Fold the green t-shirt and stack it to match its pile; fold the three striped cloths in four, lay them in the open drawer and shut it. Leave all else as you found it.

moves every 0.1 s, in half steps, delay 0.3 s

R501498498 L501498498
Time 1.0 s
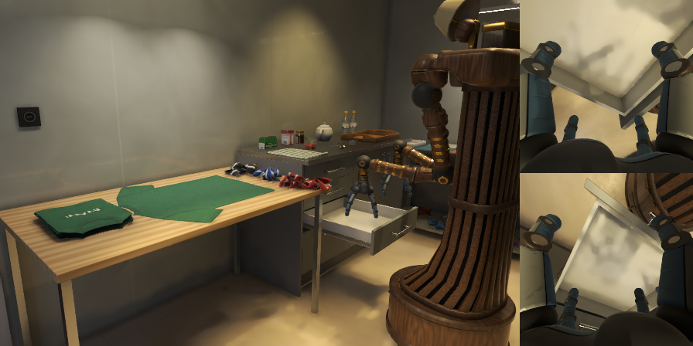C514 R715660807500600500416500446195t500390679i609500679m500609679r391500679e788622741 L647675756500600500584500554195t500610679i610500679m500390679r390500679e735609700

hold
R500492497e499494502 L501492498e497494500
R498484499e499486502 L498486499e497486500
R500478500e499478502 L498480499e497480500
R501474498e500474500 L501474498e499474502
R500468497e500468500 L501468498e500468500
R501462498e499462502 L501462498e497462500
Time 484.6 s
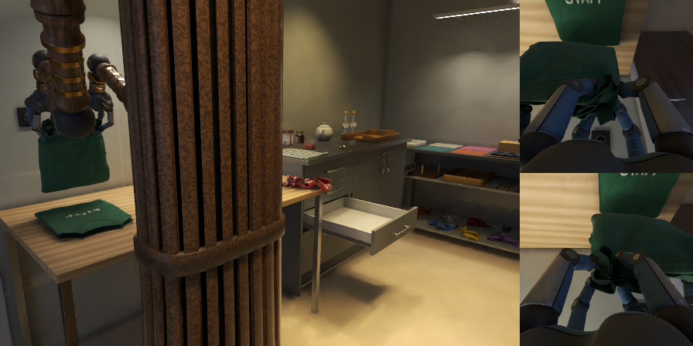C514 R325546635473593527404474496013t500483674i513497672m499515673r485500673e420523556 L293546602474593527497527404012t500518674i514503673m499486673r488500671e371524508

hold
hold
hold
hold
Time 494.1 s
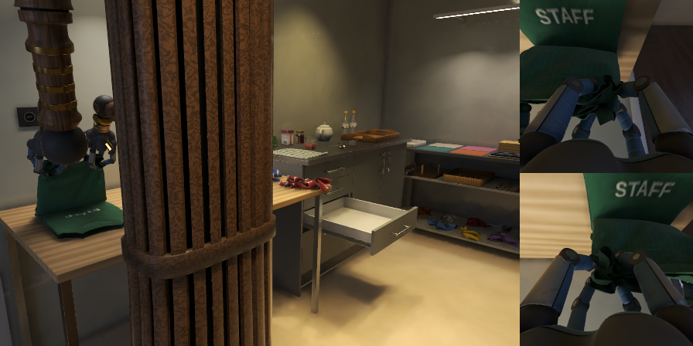C514 R329580623464586535407465492013t500483674i513497672m499515673r485500673e443537545 L297580590464587535495536407012t500518674i514503673m499486673r488500671e377538478

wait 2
R511508491502500504500 L511508488502500504500
R521518481504500505500 L519520479505500506500
R525522476505500506500 L525522476505500506500
R525522476507500507500 L525520476505500506500m501531476
R525524479507500505500 L523522477505500506500
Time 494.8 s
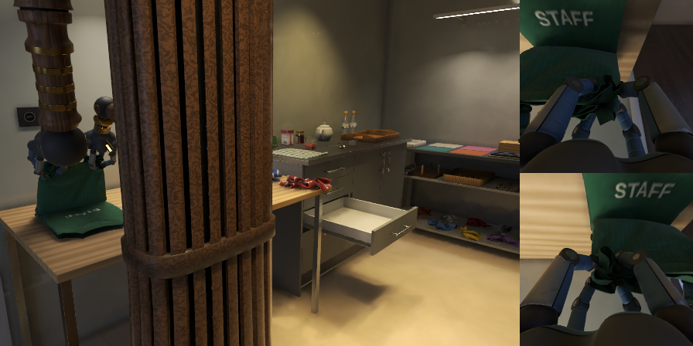C514 R330582622463586536407463492013t500483674i513497672m499515673r485500673e444538545 L298582589463586536494536407012t500518674i514503673m499486673r488500671e377538477

R524524480507500505500 L521524478507500505500
R522524479505500506500r531500477 L519524479508500506500
R522524476505500506500 L522524479507500507500
R523522477505500506500 L523522477505500506500
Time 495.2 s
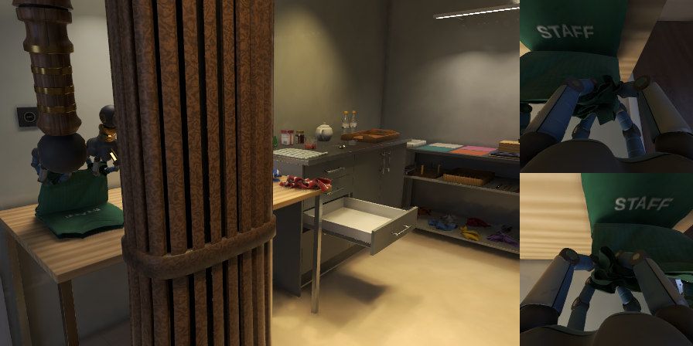C514 R335587618459582540409460490013t500483674i513497672m499515673r485500673e455540542 L303587585459582539492540409012t500518674i514503673m499486673r488500672e382541467

R524522480507500507500 L523522477505502506500
R524522480507500507500 L522522476505500506500
R522522476505500506500 L522524476505500506500
R521522478505500506500 L521524478507500507500
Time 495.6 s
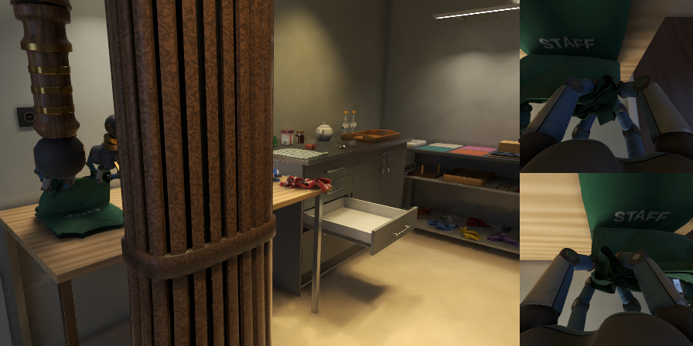C514 R340593613456578543411456488013t500483674i513497672m499515673r485500673e465542541 L308592580455578543491544411012t500518674i514503673m499486673r488500672e385542457

R521524481507500505500 L518524481508500506500
R520524482507500505500 L518524481507500505500
R518524481505500506500 L519524479505500506500
R520524482505500506500 L519522479505500506500
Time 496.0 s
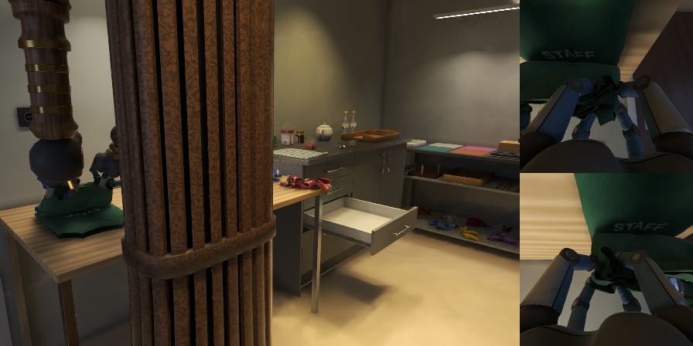C514 R344598609452574547413452486013t500483674i513497672m499515673r485500673e475542539 L312598576452574547488547413012t500518674i514503673m499486673r488500672e388542448

R520522482505498506500 L521522481505502506500
R521524481505498506500e531496505 L520522482505502506500
R519524479505500506500 L518524481505500506500
R518524481505500506500i471503478 L518524481505500506500
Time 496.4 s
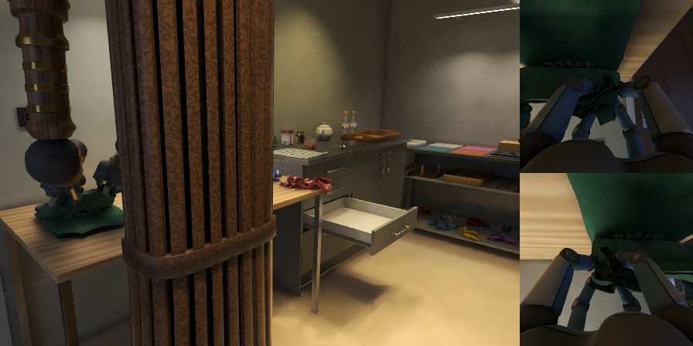C514 R348603605449570550415449484013t500483674i513497672m499515673r485500673e482542538 L316603572449570550486551415012t500518674i514503673m499486673r488499672e390542441

R519522484505500506500 L518524481507500505500
R519522484507500505500 L516522482507500505500
R515520486507500505500 L513520485504500505500
R514518488504500505500 L512518486504500505500e499500487
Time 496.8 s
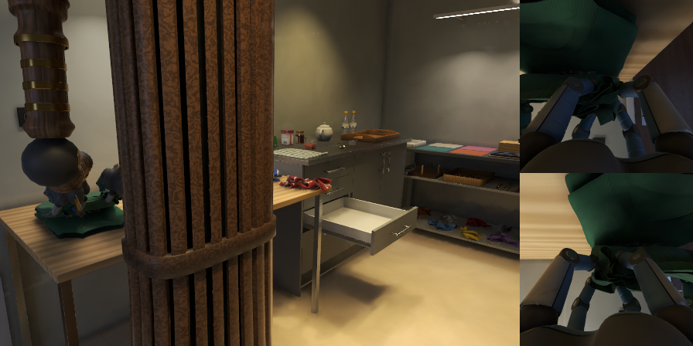C514 R352609601446565552418446482013t500483674i513497672m499515673r485500673e488541539 L320609568446565553483553417012t500517674i514503673m499486673r488499672e392541436

R514520488502500504500 L512518486505500503500
R514520488505500503500 L514520488505500503500
R514518488505500503500 L512520486504500505500
R514518488504500505500 L513518485504500505500
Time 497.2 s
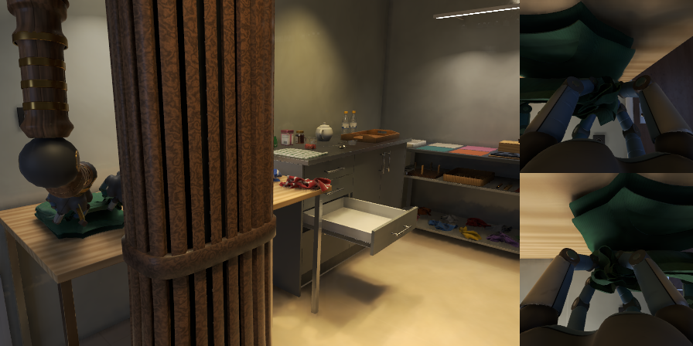C514 R355613599444562555419444480013t500483674i513497672m499515673r485500673e492540538 L322613566444562555482555419012t500517674i514503673m499486673r488499672e393540432

R512518486504500505500 L514518488505500503500
R509510491 L509510491
hold
hold
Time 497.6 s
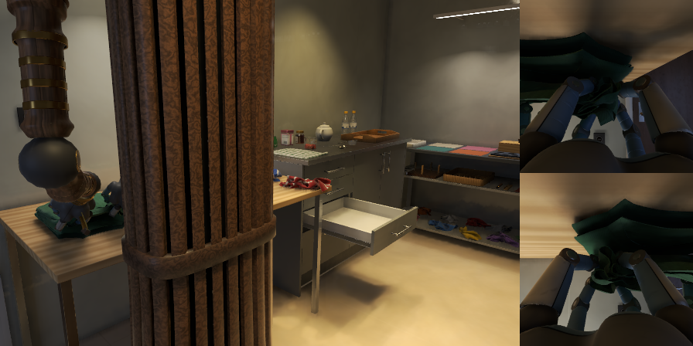C514 R357618596441558557421442478013t500483674i513497672m499515674r485500673e494540537 L325618563442558557480558421012t500517674i514503673m499486673r487499672e395540430

hold
hold
hold
hold
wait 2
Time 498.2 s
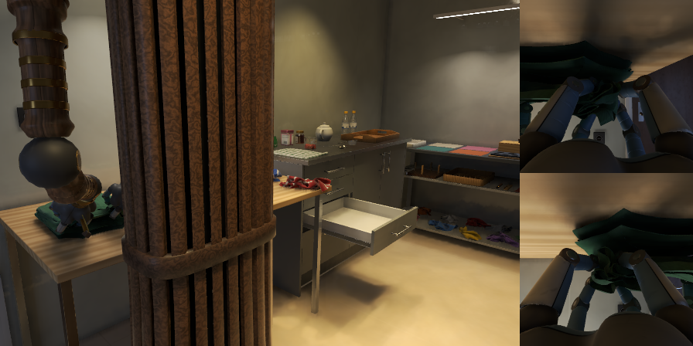C514 R358619595441557557422442478013t500483674i513497672m499515674r485500673e494540537 L326619562441557557480558421012t500517674i514503673m499486673r487499672e395540429

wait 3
R506504495 L505504493
R509508491 L509508491
R507504493 L507506493
hold
L501498498
hold
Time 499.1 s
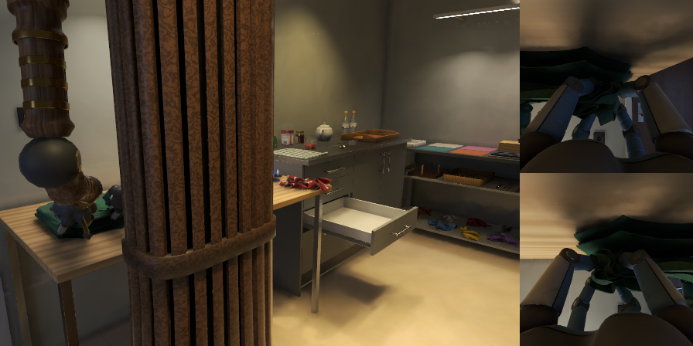C514 R359620594441557557422442478013t500483674i513497672m499515674r485500673e495540536 L327620561441557557480558421012t500517674i514503673m499486673r487499672e395540429

L501496498
R503496500
hold
Rt500519488i472503480m501470478r530500479 Lt500481487i471497479m501529478r527501480
R501496498t500517490i475503483m501473481r527500482 L500496497t500484490i475497483m501525483r523501485
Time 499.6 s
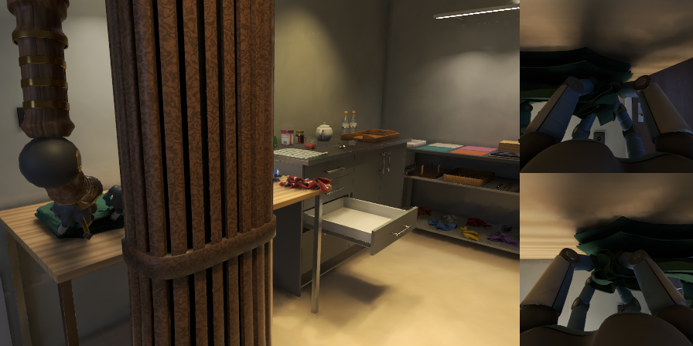C514 R359620594441557557422442478013t500483674i513497672m499515674r485500673e495540536 L327620561441557557480558421012t500517674i514503673m499486673r487499672e396540429

R503496500t500514492i479503487m501477485r523500486 Lt500485491i477497485m501523484r521501486
R503496500t500509495i486503492m501483490r516500491 L501496496t500490495i485497491m501516490r514501492
R503496500t500506497i489502495m501487493r513500494 L501496496t500502501i501497500m501500500r498501501
R503496500t500503499i495503498m501492496r507500497 L501496496t500509504i512497505m501488505r486501506
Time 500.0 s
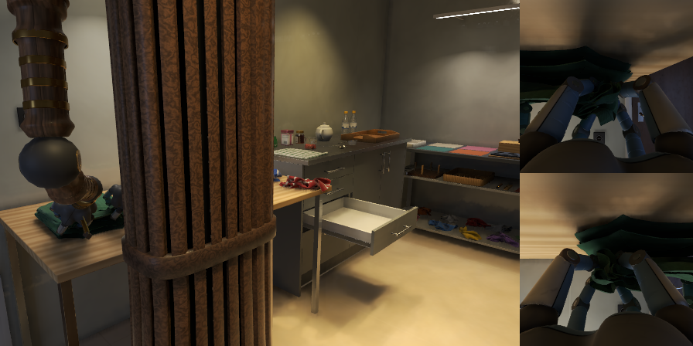C514 R359619594441557557422442478013t500483674i513497672m499516674r485500674e495540536 L327619561441557557480558421012t500518674i514503673m499485674r487499672e396540428

R503496500t500496501i505503502m501503500r496500501 L502496497t500510503i513497505m501487505r485501506
R503494500t500488503i516503505m501513503r486500504 L501496498t500511503i516498505m501484505r481501506
Rt500492503i513503505m501510504r489500504 L501496498t500505501i509499502m501492502r492500502
R503496500t500489503i517502504m501514504r485499504 L501494498t500505500i508500500m500494500r494500500
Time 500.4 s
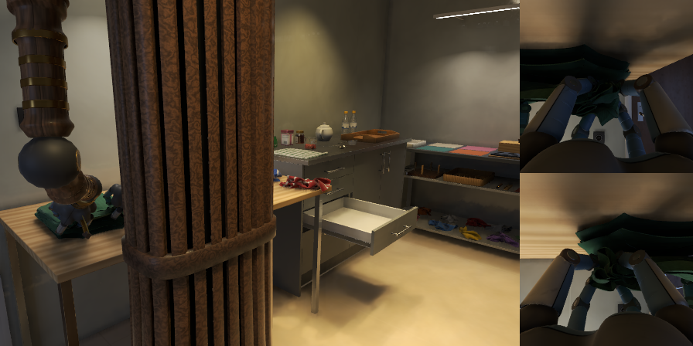C514 R359619594441557557422442478016t500482676i514497674m499517675r484500675e496540536 L327619561441557557480558421020t500522677i519502675m499482675r484499674e396540428

R503496500t500496501i507500501m500506501r494499501 Lt500501500i504500500m500499499r499500500
R503496500t500493500i508500500m500507500r492500500 L500496497t500505500i508500500m500496499r496500500
R502494497t500499500i500500499m500501500r499500500 L501496496t500503500m500497500r497500500
R507494493t500494500i505500500m500506500r494500500 L507496490t500505500i509500500m500494500r495500500
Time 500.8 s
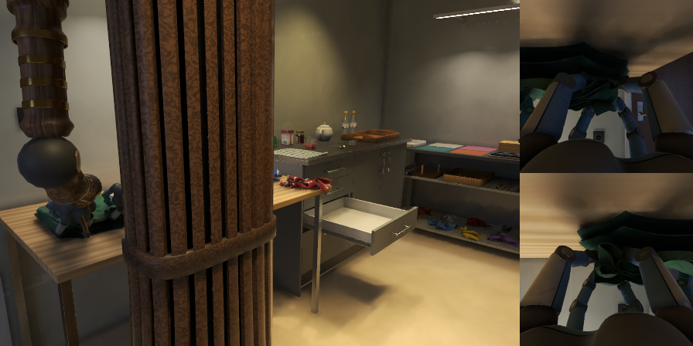C514 R360618595441557557422442478041t500470679i531500679m500531679r470500679e496540536 L326618561441557557480558421044t500532679i532500679m500468679r468500679e396540427

R514496488t500498500i502500500m500502500r498500500 L512496486t500502500i506500500m500497500r497500500
R516496487t500494500i506500500m500506500r494500500 L513494485t500505500i508500500m500495500r495500500
R516496487t500498500i502500500m500502500r498500500 L513494485t500503500i505501500m500497500
R515496486t500494500i506500500m500506500r494500500 L513496485t500505500i507501500m500495500r495500500
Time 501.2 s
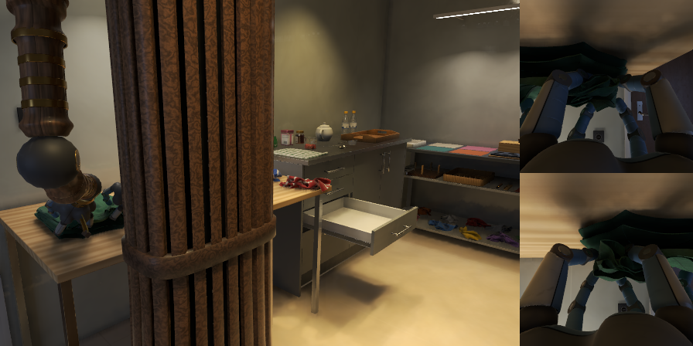C514 R360617594441557557422442478049t500466679i534500679m500534679r466500679e498539536 L327617560441557557480558421051t500536679i538500679m500465679r465500679e396539426

R515496486 L513498485m500496500r496500500
R518498486 L517498483
R520498482r498500500 L518498481t500502500i502500501m500498500r498500500
R518498481t500499500i501500500m500502500r498500500 L519498479i500500501
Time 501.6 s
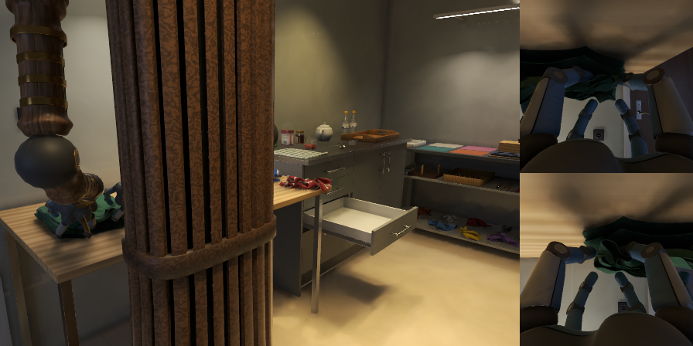C514 R364616591441557557422442478061t500459679i540500679m500540679r460500679e501539536 L330616556441557557480558421062t500541679i546500678m500459679r459500679e397538423

R518498481m500501500 L521498481i499500501
R521498481 L520498482i498501500
R521498481t500499500i501500500m500501500 L518500481i497500500m500499500r499500500
R518498481e517494504 L519500479
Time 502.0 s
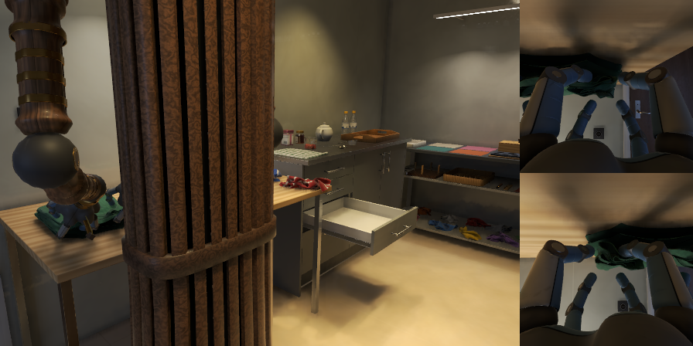C514 R368616588441557557422442478066t500457679i543500679m500543679r457500679e505538535 L333616553442557557480558421066t500543679i548500679m500457679r457500679e399537419

R518500481 L518498481
R518500481 L518498481i499500500
R519498479t500499500i501500500m500501500r499500500 L519498479t500501500m500499500r499500500
R519498479 L519498479e501492481
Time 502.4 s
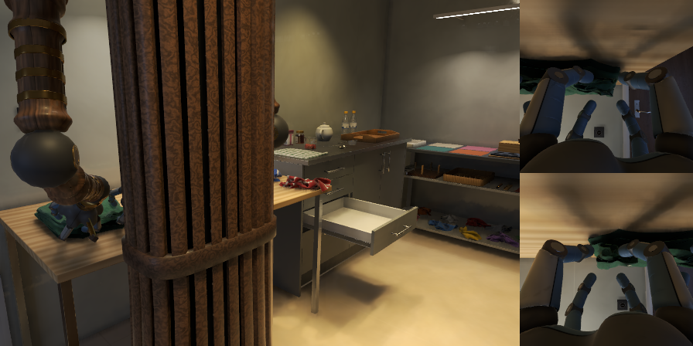C514 R372616583441557557422442478068t500456679i544500679m500544679r456500679e509536535 L338616548441557557480558421068t500544679i545500679m500456679r456500679e401536415

R520498482 L520498482
hold
R502500497 L502500497
L500500500
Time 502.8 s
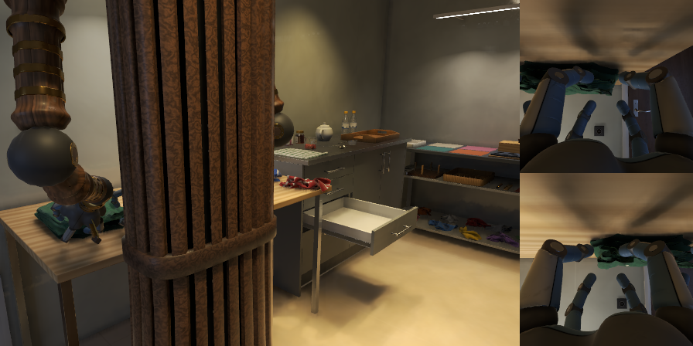C514 R377616579441557557422442478070t500455679i545500679m500545679r456500679e513535534 L342616544441557557480558421069t500544679i545500679m500455679r455500679e403534411

hold
hold
hold
R506480495496500495500t500497500i503500500m500503500r496500500 L505480493495500497500t500504500i503500500m500497500r497500500
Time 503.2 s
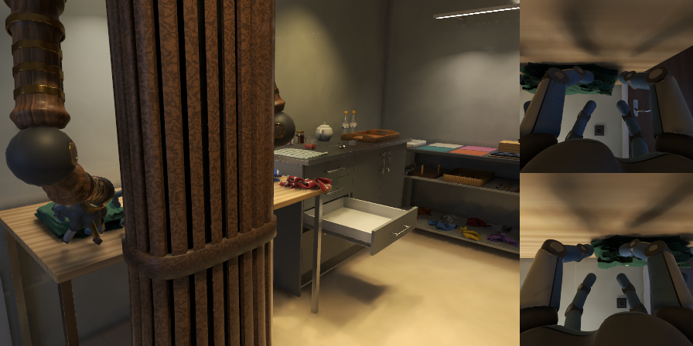C514 R377616578441557557422442478070t500455679i545500679m500545679r456500679e514534534 L343616543441557557480558421069t500544679i545500679m500455679r455500679e403533410

R510460493491500491500t500498500i502500500m500502500r498500500 L508460489491500491500t500503500m500498500r498500500
R513454489490500490500t500494500i506500500m500506500r494500500 L511454488490500490500t500506500i507500500m500494500r494500500
R513454489489500487500t500498500i502500500m500502500r498500500 L510456490488500489500t500501500i502500500m500498500r498500500
R511456491489500487500t500494500i507500500m500507500r493500500 L508456489488500489500t500506500i507500500m500493500r493500500
R508456496490500490500t500499500i502500500m500502500r498500500 L506456492490500490500t500502500i502500500m500498500r498500500
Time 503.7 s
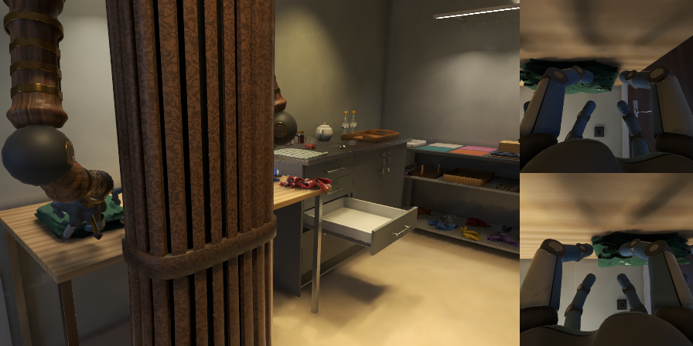C514 R379612578443561555420444480074t500453679i546500679m500547679r453500679e516533534 L344612542443561555482556419074t500547679i546500679m500454679r454500679e402532407

R497452505488502489500t500494500i507500500m500507500r493500500 L496454502486500488500t500507500i507500500m500493500r493500500
R486450512486502485500t500499500i502500500m500502500r498500500 L485450514486498485500t500502500i502500500m500498500r498500500
R480450518486500482500t500493500i507500500m500507500r493500500 L481448521484498484500t500506500i506500500m500493500r493500500
R479450519483500483500t500498500i501500500m500501500r499500500 L479448519484500484500t500501500i502500500m500498500r498500500
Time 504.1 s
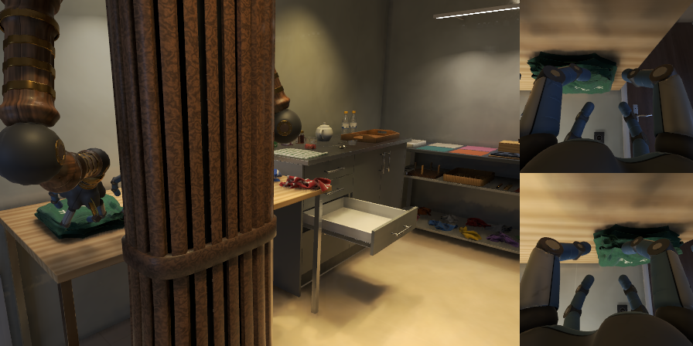C514 R381602576449570550415449484084t500448679i552500679m500552679r448500679e519532536 L346602540449570550486550415084t500552679i552500679m500448679r448500679e400531404

R481448521483500483500t500493500i506500500m500506500r494500500 L481448521484500484500t500507500i507500500m500493500r493500500
R481448521484500484500t500499500i501500500m500501500r499500500 L481448521484500484500t500502500i502500500m500498500r498500500
R482450519484502484500t500494500i507500500m500507500r493500500 L480448518483498483500t500507500i507500500m500493500r493500500
R482448519486502482500t500499500i502500500m500502500r498500500 L480450518482498484500t500501500i502500500m500498500r498500500
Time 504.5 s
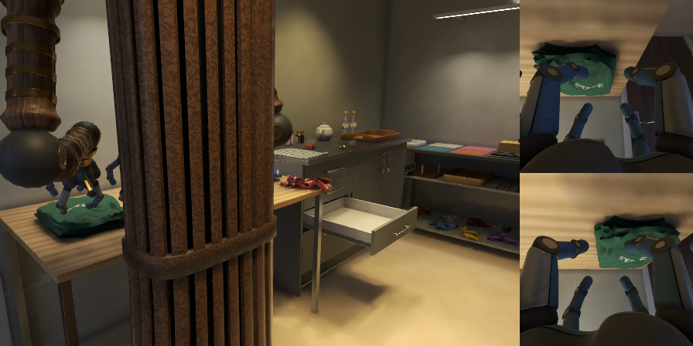C514 R378591579458581541410458489094t500443679i557500679m500557679r443500679e511536537 L343591543458581541491542409094t500557679i557500679m500443679r443500679e397535413

R482448519486500482500t500493500i507500500m500507500r493500500 L480450518483500486500t500506500i507500500m500493500r493500500
R481450521484500484500t500499500i502500500m500502500r498500500 L481450521484500484500t500502500i502500500m500498500r498500500
R478454521488502486500t500494500i507500500m500507500r493500500 L477452523488498486500t500507500i507500500m500493500r493500500
R474458526491502489500t500499500i502500500m500502500r498500500 L474458523490498490500t500502500i502500500m500498500r498500500
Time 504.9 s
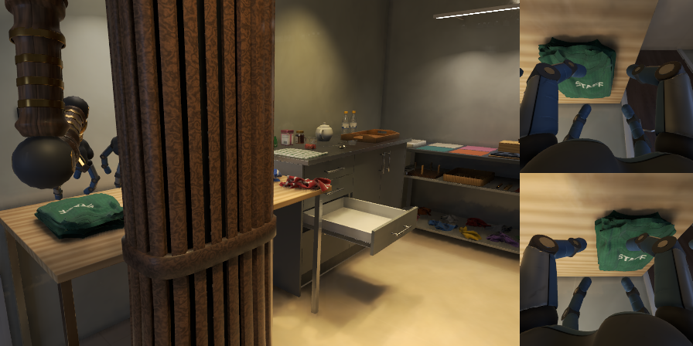C514 R374580582469590530405469494103t500439679i561500679m500561679r439500679e495540538 L339581547469590530496531405104t500562679i562500679m500438679r438500679e393540429

R473460528491500491500t500493500i507500500m500507500r493500500 L473460525490498493500t500507500i507500500m500493500r493500500
R474462526491500491500t500498500i502500500m500502500r498500500 L471460526491500491500t500502500i502500500m500497500r498500500
R474462526494502491500t500493500i507500500m500507500r493500500 L474462526491500491500t500507500i507500500m500492500r492500500
R477464525494502491500t500490500i510500500m500510500r489500500 L475464524490500493500t500510500i511500500m500489500r489500500
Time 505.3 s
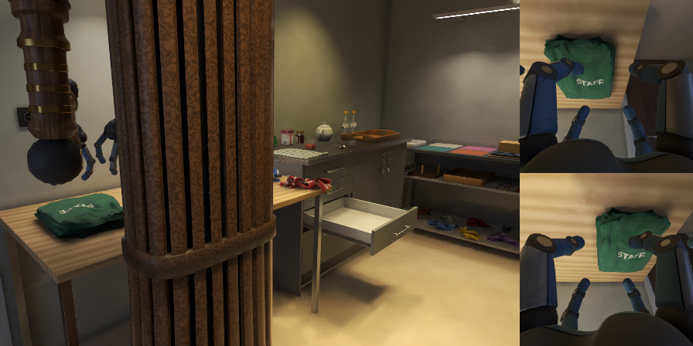C514 R369570587478595521402478496112t500434679i566500679m500566679r434500679e475542539 L334571551478595522499522402114t500567679i567500679m500433679r433500679e388542447

R485478514t500485500i516500500m500516500r484500500 L485478514t500514500i515500500m500486500r485500500
R496492502498500499500m500512499 L498492503498498499500
Rr493500499 Li506500499
hold
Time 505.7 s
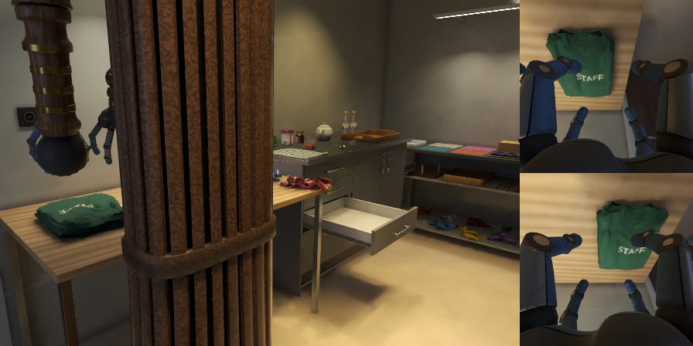C514 R363562593485598515401485498126t500427679i572500679m500572680r428500679e458541542 L328562557485598515500515401129t500574679i573500680m500426679r426500679e383541464

hold
Lm500499500
hold
R500500500 L500502500
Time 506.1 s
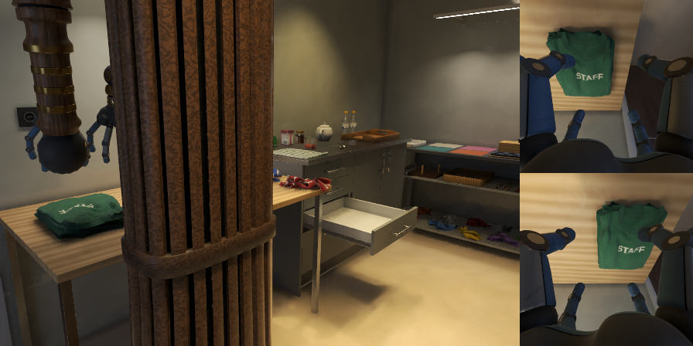C514 R363561593485598514401485498148t500416679i584500679m500584679r416500679e456540542 L328561558485598514500514401148t500584679i584500679m500416679r416500679e382541466

R501500498
L501498498
hold
hold
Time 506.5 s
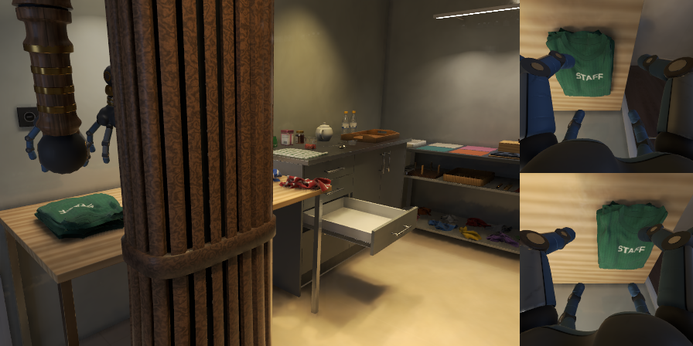C514 R362562594485598514401485498149t500416679i585500679m500584679r415500679e456540542 L328562558485598514500514401149t500585679i584500679m500416679r415500679e382541466

B500499500
B499496500
B498491500
B497486500
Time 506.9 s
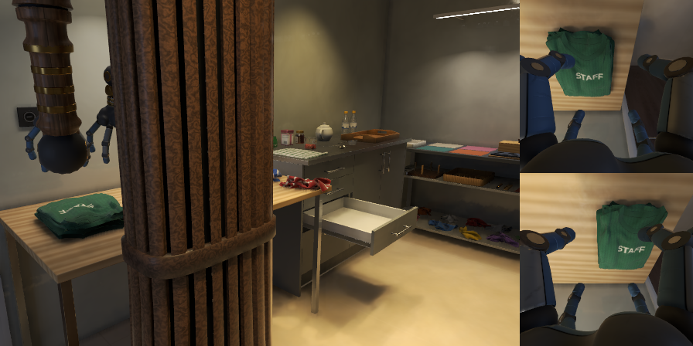C514 R363562593485598514401485498149t500416679i585500679m500584679r415500679e456540542 L328562558485598514500514401149t500585679i584500679m500416679r415500679e382541466

B496482500
B495478501
B494474501
B493469500
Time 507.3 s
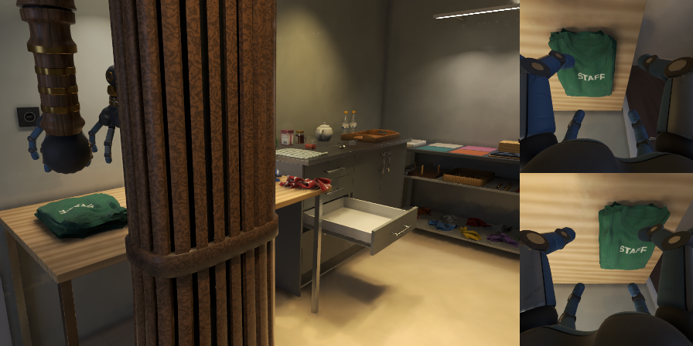C514 R364562595485598514401486498149t500416679i585500679m500584679r415500679e459540544 L329562559485598514501515401149t500585679i584500679m500416679r415500679e385541468

B492465500
B491462501
B490458501
B489454500
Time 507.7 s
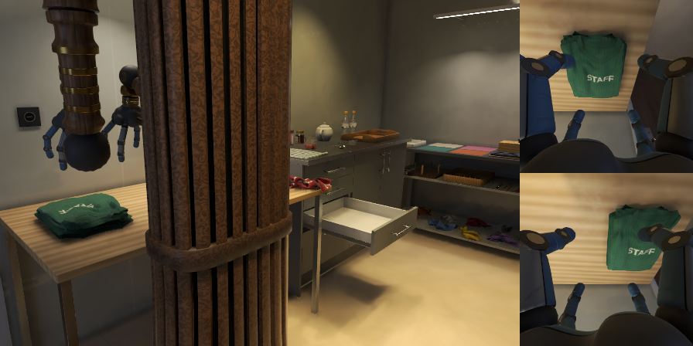C514 R374562600485598514401485498149t500416679i585500679m500584679r415500679e469540551 L339562565485598514501515401149t500585679i584500679m500416679r415500679e395541474

B489451500
B489449501
B488446501
B487442500
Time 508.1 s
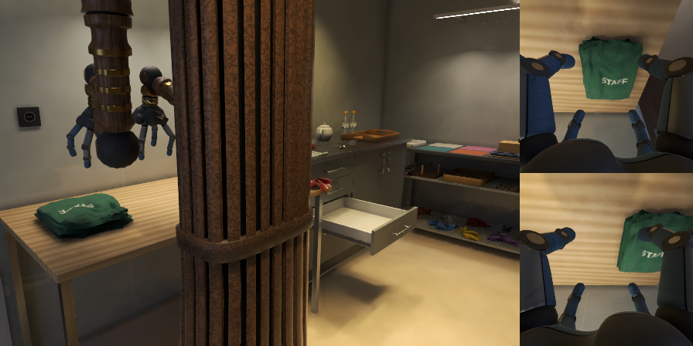C514 R389562610485598514401485497149t500416679i585500679m500584679r415500679e485540561 L354562575485598514501515401149t500585679i584500679m500416679r415500679e411541485

B486440500
B486438501
B485437501
B485435501
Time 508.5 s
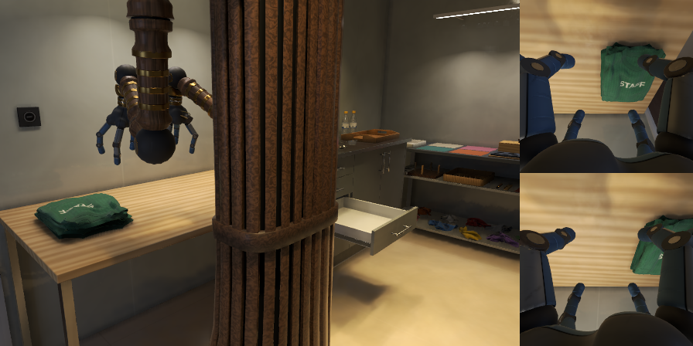C514 R409562623485598514401485497149t500416679i585500679m500584679r415500679e506540575 L374562588485598514501515401149t500585679i584500679m500416679r415500679e432541498

B485434501
B485433501
B485432501
B485432501
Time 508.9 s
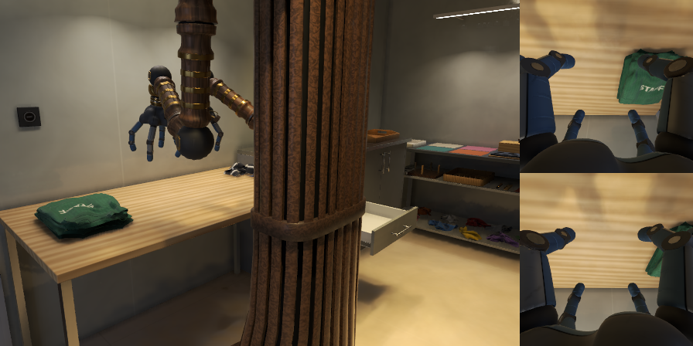C514 R436562641485598514401485497149t500416679i585500679m500584679r415500679e530541590 L402562605485598514501514401149t500585679i584500679m500416679r415500679e457541514

B484432500
B484432500
B485433501
B485434501
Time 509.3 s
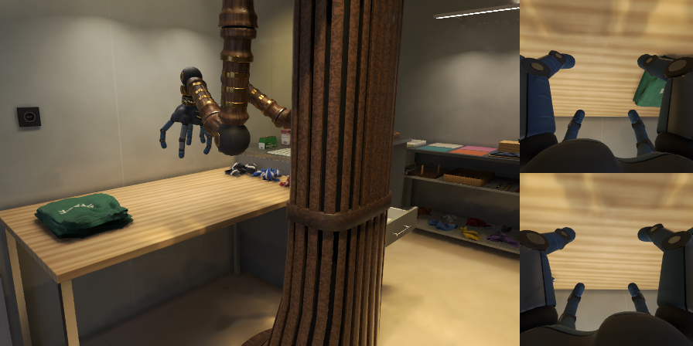C514 R462562658485598514401485497149t500416679i585500679m500584679r415500679e556540608 L427562622485598514502514401149t500585679i584500679m500416679r415500679e483541531

B485435501
B485436501
B486438501
B487441501
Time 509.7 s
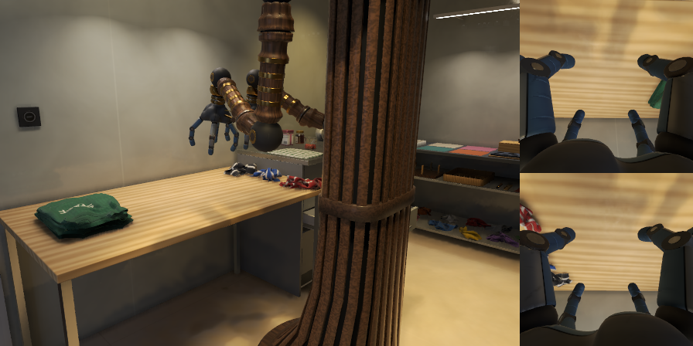C514 R488562675485598514401485496149t500416679i585500679m500584679r415500679e582540625 L453562639485598514502514401149t500585679i584500679m500416679r415500679e509541548

B487443500
L500500497 B487445500
B488448501
B489451501
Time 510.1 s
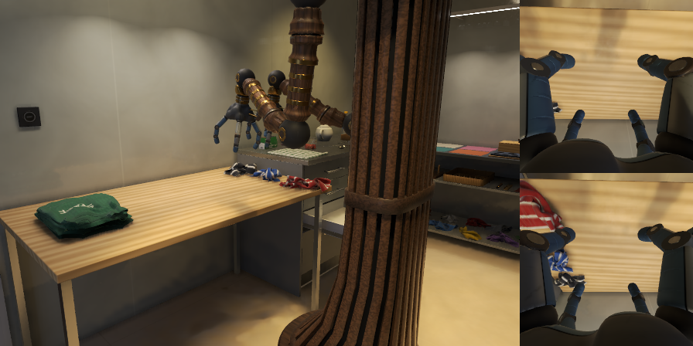C514 R511562690485598514401485496149t500416679i585500679m500584679r415500679e606540640 L477562654485598514502514401149t500585679i584500679m500416679r415500679e533541563

B490454500
B490458500
B491462501
B492466501
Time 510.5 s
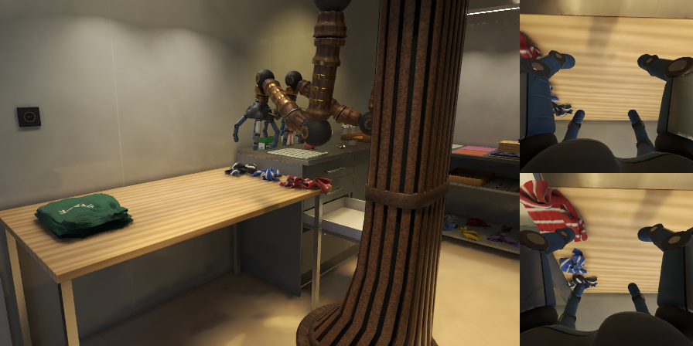C514 R531562704485598514401485496149t500416679i585500679m500584679r415500679e626540654 L497562668485598514502514401149t500585679i584500679m500416679r415500679e553541576

B493469500
B494473500
B495478500
B496483500
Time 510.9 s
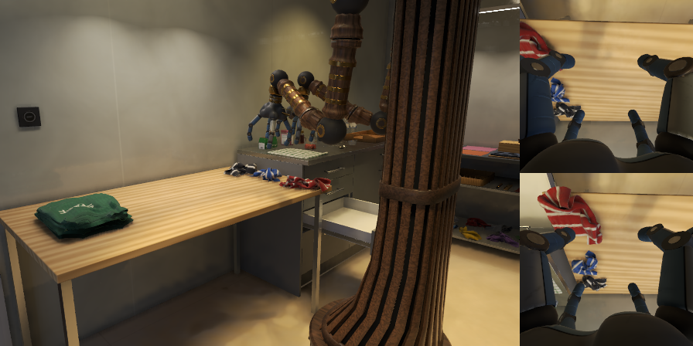C514 R546562714485598514401485496149t500416679i585500679m500584679r415500679e640540664 L512562677484598514502514401149t500585679i584500679m500416679r415500679e568541586

B497487500
B498491501
B499495501
hold
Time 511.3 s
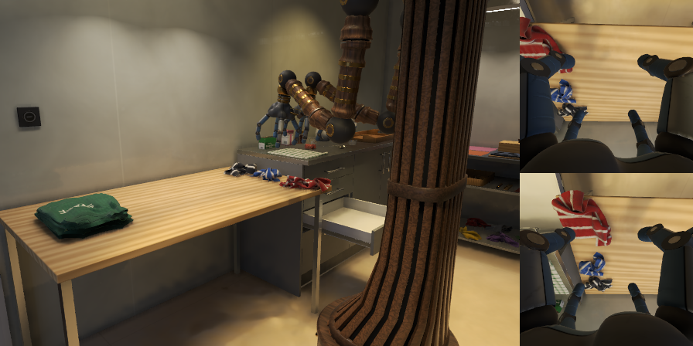C514 R555562720485598514401485496149t500416679i585500679m500584679r415500679e649540669 L521562683484598514502514401149t500585679i584500679m500416679r415500679e577541592

hold
hold
R501502498 L501502498
R503514500e497516500 L503514500e498516503
